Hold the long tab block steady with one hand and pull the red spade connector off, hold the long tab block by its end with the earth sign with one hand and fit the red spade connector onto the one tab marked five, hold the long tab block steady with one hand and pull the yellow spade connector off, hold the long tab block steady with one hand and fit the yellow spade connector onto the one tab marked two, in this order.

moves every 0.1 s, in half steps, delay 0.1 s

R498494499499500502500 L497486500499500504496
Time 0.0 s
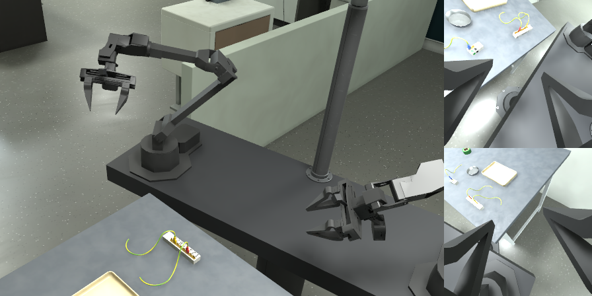C533 R431652515502560420401491491066 L562673441422560516516495599066

R504498495499498502500 L490488500492506504500
R513508489500496500497 L480492500482516504496
R523516479501492498500 L470494500469528505500
R531522471501490496500 L463494503459538505497
R537526463501486496500 L456492505451546506500
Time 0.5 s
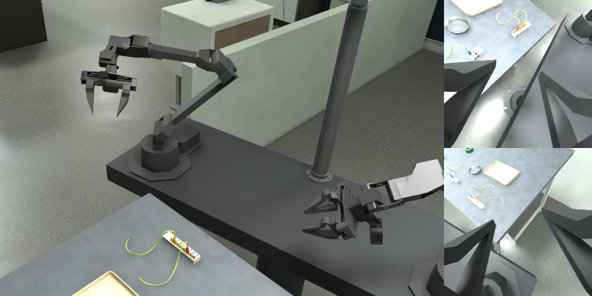C533 R433654514504560420401492489063 L560674441423562517526507596055

R541528461502484497497 L453490510444554506496
R546530457502484497500 L447490511437560508500
R549532454504482495500 L443490513431566509496
R552532449505480496500 L441490514429572510500
R554534446508478496497 L436490513426576510496
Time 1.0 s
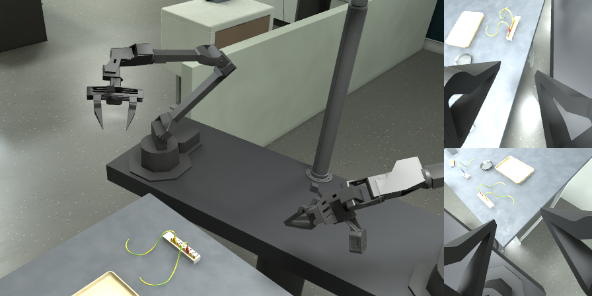C533 R441660506516561423403496477060 L551676443428567520560544567047

R557538442508478496500 L433490511425582512500
R557540442508478499500 L433488511423584513497
R554538440507476500500 L433490511423588513500
R553534434508476503497 L432492512426588513496
R554536433508476503500 L431496514426592513500
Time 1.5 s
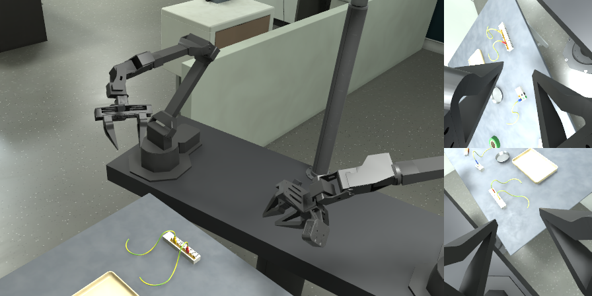C533 R452668495529566430408500462054 L539677445436574522574566492036

R557538432509476504500 L429500515429592513496
R558542434507474508500 L431504517431592514500
R557546435506474509497 L432510515433592513496
R554552436506474509500 L435516514439590512500
R550558438506474509500 L437522511442586512497
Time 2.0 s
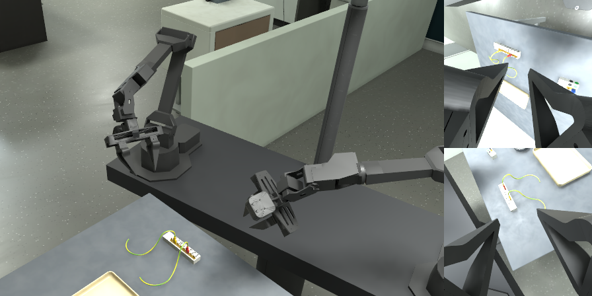C533 R464679483539572442416502446051 L526681447446581522539548421028

R548562441504476508500 L440526511447582511500
R546562444503478510497 L443526510452578512496
R542560446503480510500 L446528510456574510500
R537556450501482508500 L452526507461566509496
R531552454501484508500 L458524507467558508500
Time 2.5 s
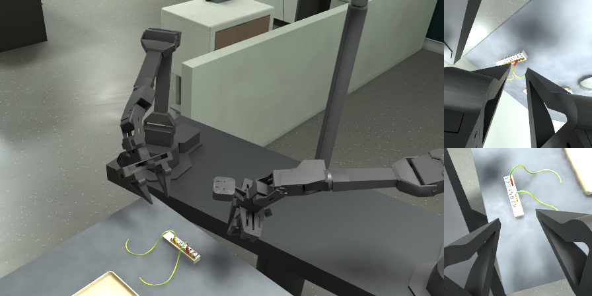C533 R474693473543577454426501433048 L516690448454586521484515402017

R528544458500486507500 L464520506472550507500
R522530464499490504500 L471510506480538507500
R514512473496494502497 L481498506
R506498482496498502497
hold
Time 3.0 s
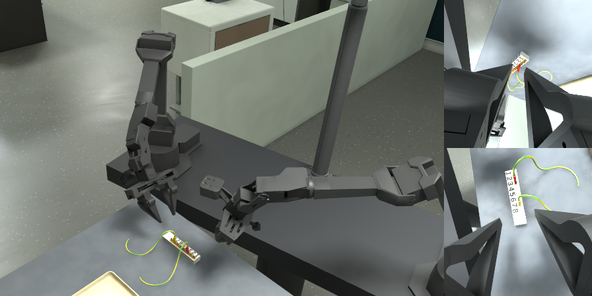C533 R478702468544580459432500427045 L511697449458589520456500410017

L492480504499502504500
hold
hold
R503508492499502494500
R506526495504504488500
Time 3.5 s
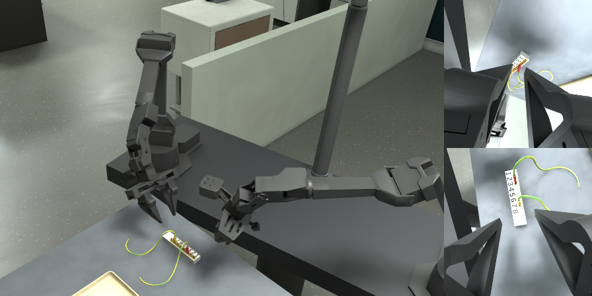C533 R478702468544580459432500427045 L511697449459589520456500410017

R509540487506506485500
R511544478506508485500
R519546467
R529546460
R541540451
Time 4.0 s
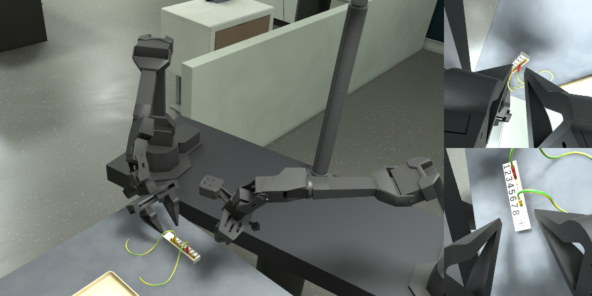C533 R481711466549578462430509429045 L511697449459589520456500410017

R550530445
R547520445497502498500
R543512452
R529502464
R516496475
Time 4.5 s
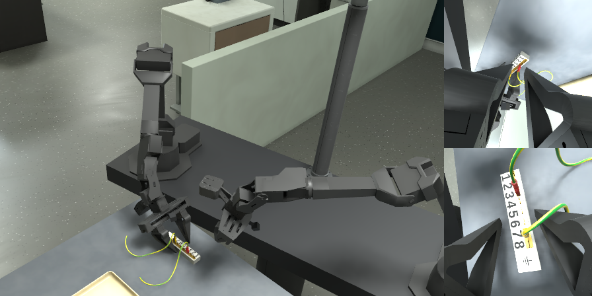C533 R489719458550578462430510429044 L511697449459589520456500410017

hold
R513494485497498500488
R514494488
hold
hold
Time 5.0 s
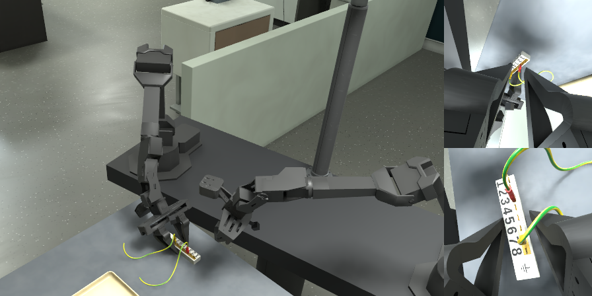C533 R489719456549578461429510431032 L511697449459589520456500410017

R515492493496496499468
hold
hold
hold
L494480501
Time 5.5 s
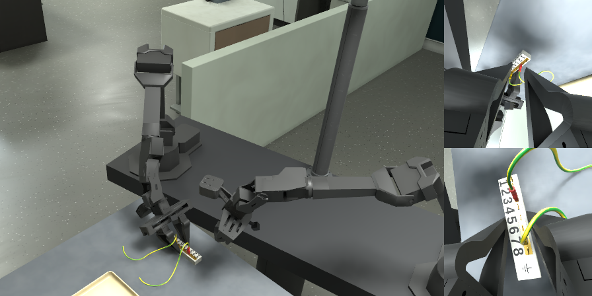C533 R490719456550577461430510430024 L511697449459589520456500410017

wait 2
R515488489497494500500 L491480499499504504500
R528482486498488499500 L488482496498506506500
R543480482498480499500 L482488494497510508500
R550480479497472500500 L479494492496510509500
R554484477496468499500 L481506491497508508500
R555488478496466499500 L486516492498504506500
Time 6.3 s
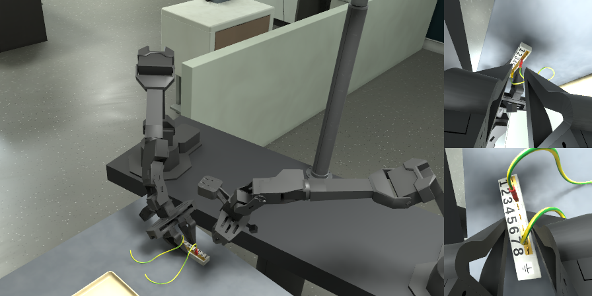C533 R496718455553578467437511423024 L509699449459589520451497413017

R550494482496470499500 L492522494
R541500485497474500500 L496528495500500503500
R527504490 L498526496
R515504493499490502500 L497522498
hold
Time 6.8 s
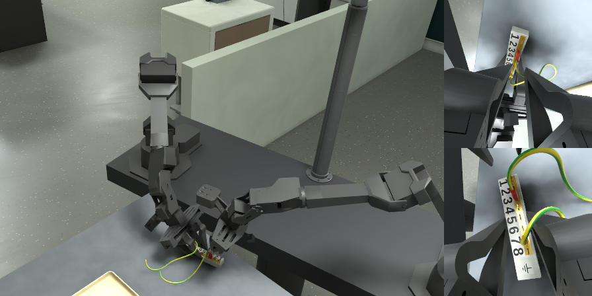C533 R503719453558578476451510413024 L509706448459589520449496414017

R510504500 L496500499
hold
hold
L489492502501500506500
L482496504
L480506507
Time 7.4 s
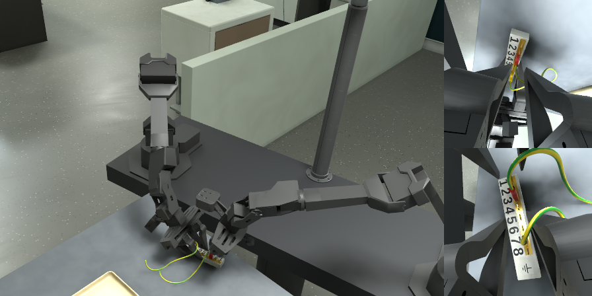C533 R503719453558578476451510413024 L508708448459589520450496414017

L479512509504502505500
L479510512
L480508510
hold
L485488507501500506483
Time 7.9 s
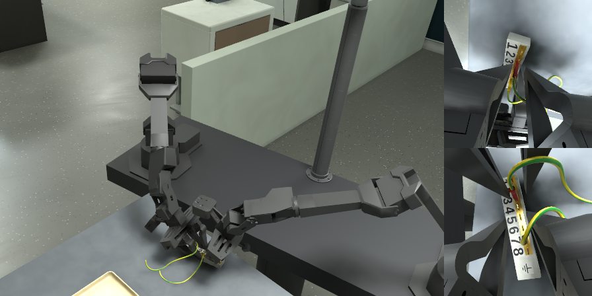C533 R503719453558578476451510413024 L507714449459589521449497414017

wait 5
R504512505502496504500 L486458499502500511500
R497522510504498505500 L482436497502498514500
R493530517507498508500 L477414498503498520500
R489538522510496507500 L470394500504498525500
R488540523 L466384502504498528500
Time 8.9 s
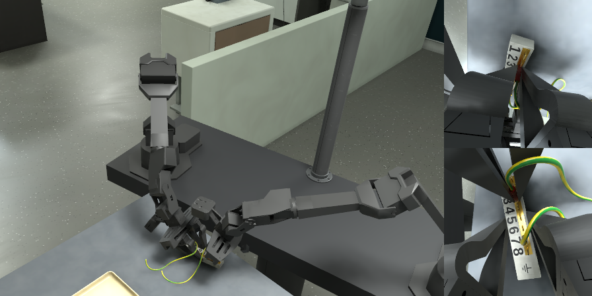C533 R503719452558578476451510413024 L506715450460589522449498414004

L462378502
L460374503
L460372503
hold
L469386505
hold
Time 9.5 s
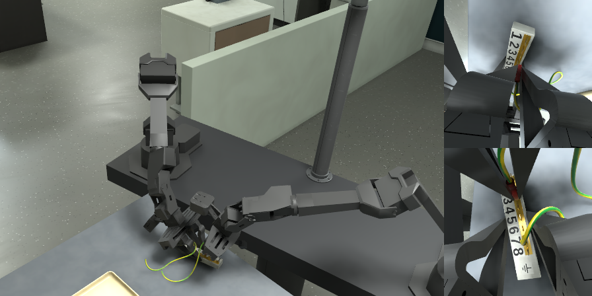C533 R502719452557578476451509414024 L504709450455587522449496414004

L489434505
L490434503
L492434501502500511500
L493434502
L494434501
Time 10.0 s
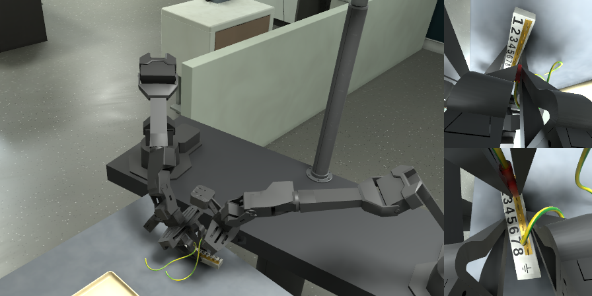C533 R502719452557578476451509414024 L503706450454586523449496414004

L493434500502500511500
hold
L493438500
L493438500502500511500
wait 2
R495528516506496505500 L490456500500500507500
R496516509502498504500 L489472502500500503500
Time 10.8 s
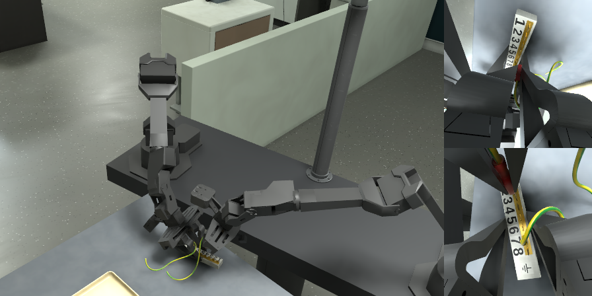C533 R502719452557578476451509413024 L504706450455586523449496414004

R498502503500500503500 L488478503500500500500
R500490497497500500510 L486488505500500497500
R499484494496502499509 L487488508498500496500
R497480490 L485484511
R486476495494502498500 L483484510498502499500
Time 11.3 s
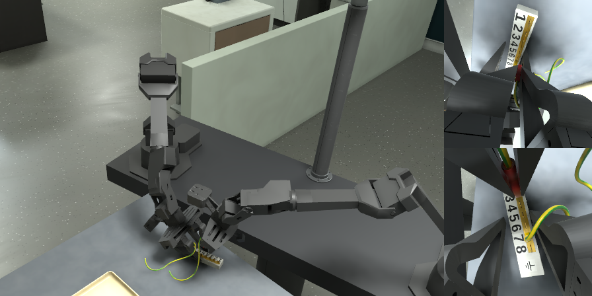C533 R502719453557578476451510413032 L503706450458588523449498414004

R472474504 L483484510
R455474514 L483486510500502503500
R440474521 L481488509501500506500
R440478521 L484496508501500506500
R449478520 L491504506500500503500
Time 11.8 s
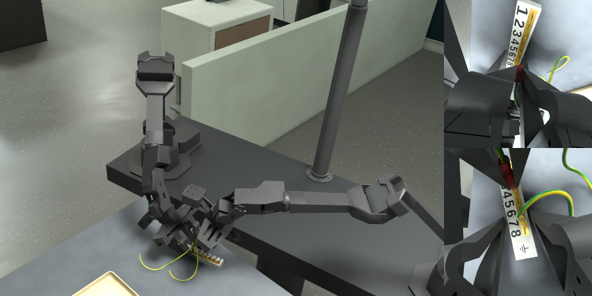C533 R497718455557578476451509413033 L500707451460589523449499414004

R467480511496500499500 L494504505
L493498502
hold
hold
hold
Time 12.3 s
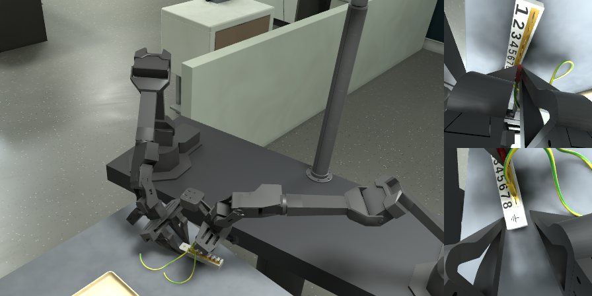C533 R490718457558578476450510414033 L500710452460589522449499414004

R500480497494500501467
hold
hold
hold
R498482499
R498490503496498502500
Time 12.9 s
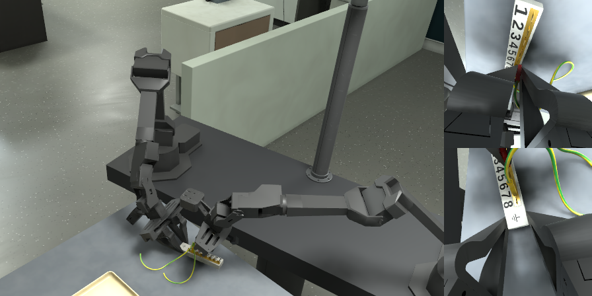C533 R490718458557578476451510414024 L500710452460589522449499414004

R499492504
R498492503498498503500
hold
hold
hold
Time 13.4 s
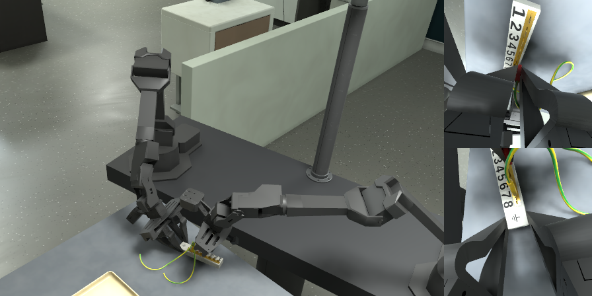C533 R490718458557579476451510414024 L500710452460589522449499414004

L496490502502500504500
L496492502
L496494502505498504500
L496494502
L496496502
L497496500503498502500
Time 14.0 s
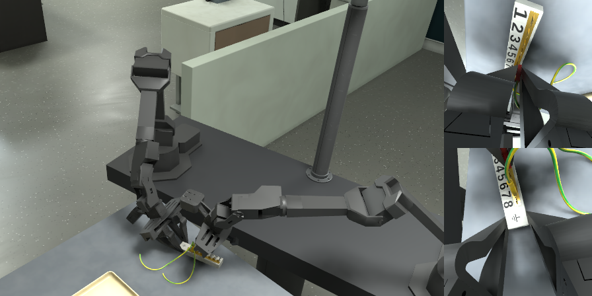C533 R490718458557579476451510414024 L500711452460589524449500414004

L497498500
L497498500502496504500
L496498499
L494494498
L496494499
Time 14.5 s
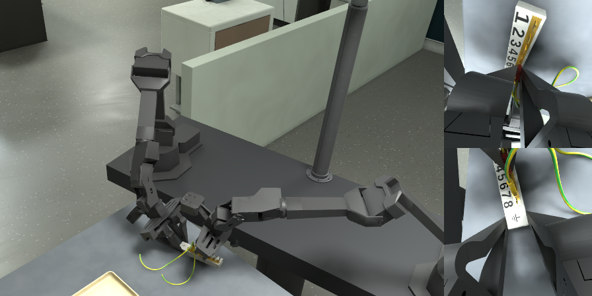C533 R490718458557579476451510414024 L500713452459588524450501413004

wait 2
L492458501500500507500
L487424501502500511500
L487410501501500513500
L488412499
L494444501497502508500
L498472503495502504500
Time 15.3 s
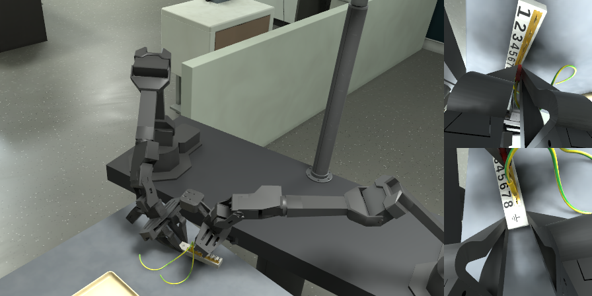C533 R490718458557579476451510414024 L499710452459588524450501413004

L499488504496504502500
L498494506
L498496506499502502500
hold
hold
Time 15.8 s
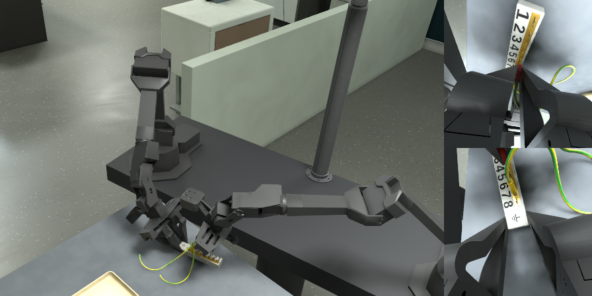C533 R490718458557579476451510414024 L500711452460589523449499414004

hold
L495488504502500504500
L495492504
hold
L495494504
L495494504502498504500
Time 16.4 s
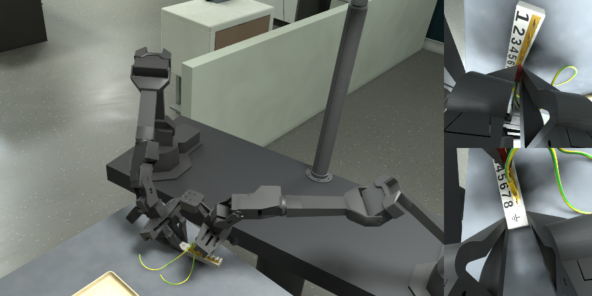C533 R490718458557579476451510414024 L500712453460589523449499414004

L496496502
L496496502
L496494502
hold
hold
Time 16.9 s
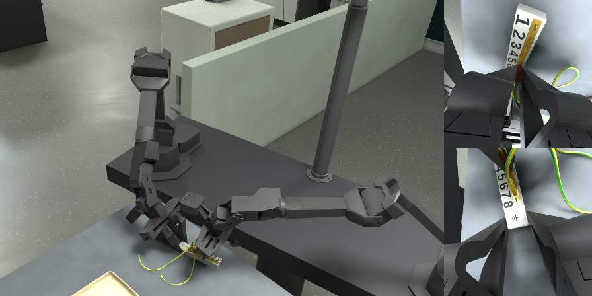C533 R489718458557579476450510414024 L500713452460589523450500413004

L504516501498502496500
L511540498497502490500
L521568498495504484500
L530594497494504478500
L533606482493502475500
L535614469492500474500
L534614463492498474500
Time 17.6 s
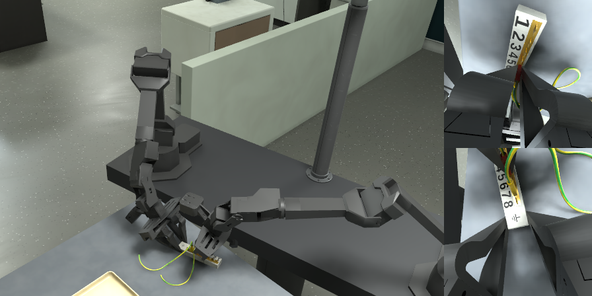C533 R489718458557579476450510414024 L500714452460589523449499414004

L535614466
L541608495494502474500
L547610524497508473500
L548610535497510473500
hold
L546610519497506473500
L539600501496502475500
L522554496498502486500
L507506498500500497500
L504496498500500500500
L502494497
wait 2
R501488498496500499510 L497476498499500504513
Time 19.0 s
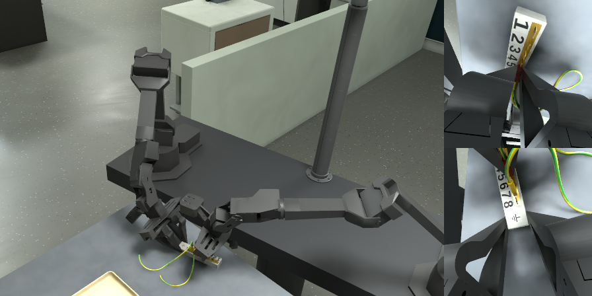C533 R489718458557579476450510414024 L500715452461589522449499414004

R502486497496502499509 L492460497501500508500
R510488490497504498500 L493444492503500517500
R519490484 L497430488507498525500
R527490480495502496500 L498418486508498530500
R529492477495500496500 L499408487509498531505
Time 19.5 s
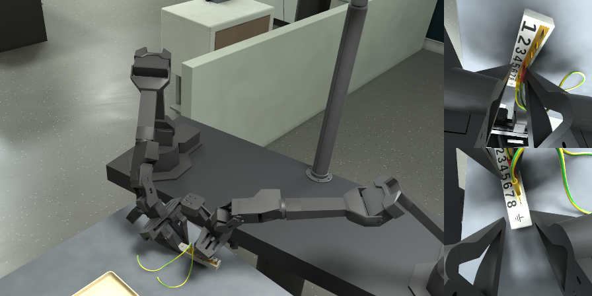C533 R490718458557579476449510414033 L500715453459588524448498415017

R527492480 L500402490509498529500
R526492484494498498467 L500400497
R524492490 L493386502507498518500
R519492494496496499500 L486378509504500515500
R508498496497498500500 L469398519502500511500
